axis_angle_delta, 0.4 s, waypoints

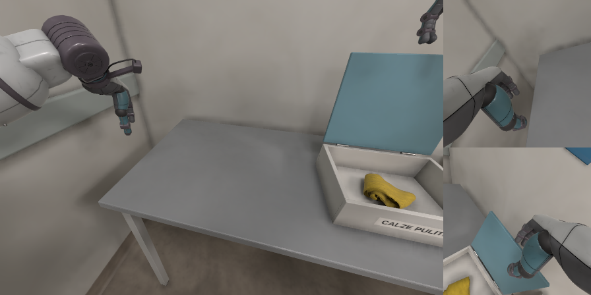R 660 -647 1234, -5 -1 -100, 100 -1 -5, 60, tips 21 18 153, 29 98 155, 6 98 154. L 814 196 994, 1 1 -100, -98 -18 -1, 60, tips 21 -17 154, 30 -98 155, 6 -98 154. Base. Head -10 35. Camera 263 -15 1249, 81 -14 -57, -18 -98 0

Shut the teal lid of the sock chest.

right position: 4.4 -2.2 -0.7; rotation: 0.01 -0.60 -0.80 4.6; gripper: 6.0; thumb: 0.0 0.0 0.0; index: 0.0 0.1 0.0; middle: 0.0 0.0 0.0
left position: 0.0 0.0 0.0; gripper: 6.0; thumb: 0.0 0.0 0.0; index: 0.0 0.0 0.0; middle: 0.0 0.0 0.0
base: 0.0 0.0 0.0
head: -0.1 0.0
